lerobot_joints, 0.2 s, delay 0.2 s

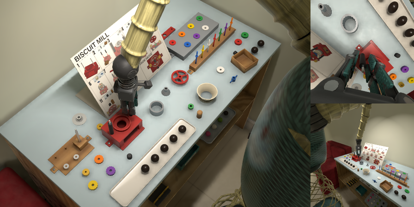R joints 119 3 26 108 118 28 -135, 674 -21 912, 0 0 -100, -42 91 0, 28. Torso joints 792. Base. Camera 146 552 2062, 33 -46 -83, -81 -58 0
{"j1.pos": 119.5, "j2.pos": 3.0, "j3.pos": 26.2, "j4.pos": 107.9, "j5.pos": 118.0, "j6.pos": 27.6, "j7.pos": -134.7, "grip.pos": 25, "t1.pos": 792.1, "forward.pos": 0.0, "left.pos": 0.0, "turn_left.pos": 0.0}

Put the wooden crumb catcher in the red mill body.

{"j1.pos": 122.0, "j2.pos": 5.1, "j3.pos": 28.2, "j4.pos": 109.5, "j5.pos": 118.6, "j6.pos": 30.3, "j7.pos": -135.5, "grip.pos": 25, "t1.pos": 792.3, "forward.pos": 0.0, "left.pos": 0.0, "turn_left.pos": 0.0}
